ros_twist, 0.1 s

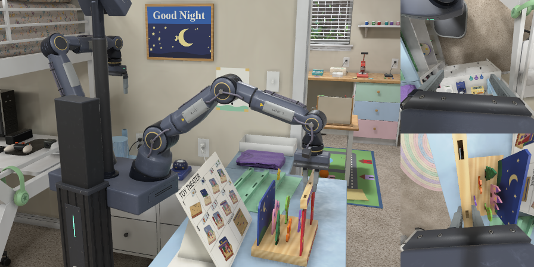R 111 -772 216, 0 0 -100, -17 98 0, 19. L 351 273 411, 0 0 -100, 0 100 0, 110. Base. Camera -1258 -1175 789, 82 50 -27, 52 -86 0

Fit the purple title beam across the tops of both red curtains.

right_twist: {linear: {x: 0.008, y: -0.002, z: -0.025}, angular: {x: 0.00, y: 0.00, z: 0.00}}
right_gripper: {position: 0.000}
left_twist: {linear: {x: 0.000, y: 0.000, z: 0.000}, angular: {x: 0.00, y: 0.00, z: 0.00}}
left_gripper: {position: 0.110}
cmd_vel: {linear: {x: 0.000, y: 0.000}, angular: {z: 0.00}}
